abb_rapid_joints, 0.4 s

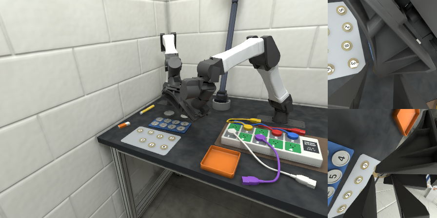R joints 34 -17 134 15 97 70, 349 -82 120, 68 30 -67, 37 65 66, 31. L joints 36 34 72 67 58 106, 354 -74 122, -22 -49 -84, -92 39 2, 48. Camera 1014 252 455, -77 -50 -40, -52 85 -7
T_ROB_R: MoveAbsJ [34.0,-17.0,134.2,15.2,97.4,70.2], vmax, fine, tool0;
T_ROB_R: g_MoveTo 31.2;
T_ROB_L: MoveAbsJ [36.4,34.2,71.6,66.6,58.0,106.3], vmax, fine, tool0;
T_ROB_L: g_MoveTo 48.0;

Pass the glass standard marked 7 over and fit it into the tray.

T_ROB_R: g_MoveTo 29.9;
T_ROB_L: MoveAbsJ [36.4,34.2,71.6,66.6,57.8,106.3], vmax, fine, tool0;
T_ROB_L: g_MoveTo 44.6;
